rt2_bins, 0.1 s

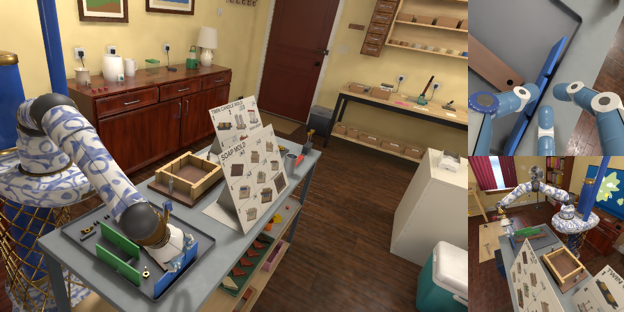R 650 11 931, -2 54 -84, 100 5 1, 19, tips 0 -17 147, 15 9 147, -15 9 146. Base. Camera 998 -430 1549, -40 79 -47, 85 51 13

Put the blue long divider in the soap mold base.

0 128 128 126 128 128 128 222 128 128 128 128 128 128 128 128 128 128 128 128
